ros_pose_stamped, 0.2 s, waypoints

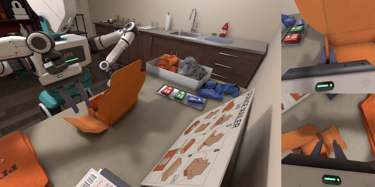R 484 -159 145, 25 13 -96, -55 -79 -25, 43. L 507 140 28, 83 5 -56, 6 -100 0, 9. Base. Camera 904 -347 495, -48 67 -57, 81 59 2
right_pose: {position: {x: 0.4835, y: -0.1590, z: 0.1445}, orientation: {x: -0.942, y: 0.305, z: -0.101, w: 0.100}}
right_gripper: {position: 0.0428}
left_pose: {position: {x: 0.5069, y: 0.1398, z: 0.0281}, orientation: {x: -0.884, y: -0.026, z: -0.467, w: 0.012}}
left_gripper: {position: 0.0094}
base: {forward: 0.0000, left: 0.0000, turn_left: 0.000}

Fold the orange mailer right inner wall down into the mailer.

right_pose: {position: {x: 0.4889, y: -0.1761, z: 0.1453}, orientation: {x: -0.959, y: 0.231, z: -0.124, w: 0.109}}
right_gripper: {position: 0.0399}
left_pose: {position: {x: 0.5104, y: 0.1404, z: 0.0185}, orientation: {x: -0.874, y: -0.025, z: -0.486, w: 0.013}}
left_gripper: {position: 0.0086}
base: {forward: 0.0000, left: 0.0001, turn_left: 0.000}
